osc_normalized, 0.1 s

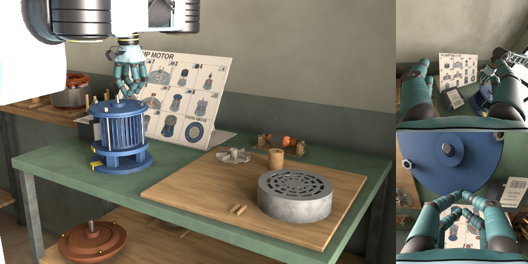R 483 35 192, -1 0 -100, -5 100 0, 0, tips 19 -6 130, 19 6 130, -19 5 130, -19 -5 130. L 411 366 404, 80 -60 -7, -55 -77 31, 112, tips 19 66 131, 19 -66 131, -19 -66 131, -19 66 131. Base. Camera -441 -784 472, 80 51 -32, 54 -84 -1

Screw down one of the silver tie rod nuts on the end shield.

[0.002, 0.010, 0.006, 0.000, -0.001, 0.073, 1.00, 0.006, -0.050, 0.019, 0.000, 0.069, 0.031, 0.000, 0.069, 0.031, 0.000, -0.069, 0.031, 0.000, 0.000, 0.000, 0.000, 0.000, 0.000, -1.00, 0.000, 0.000, 0.000, 0.000, 0.000, 0.000, 0.000, 0.000, 0.000, 0.000, 0.000, 0.000, 0.000, 0.000, 0.000]
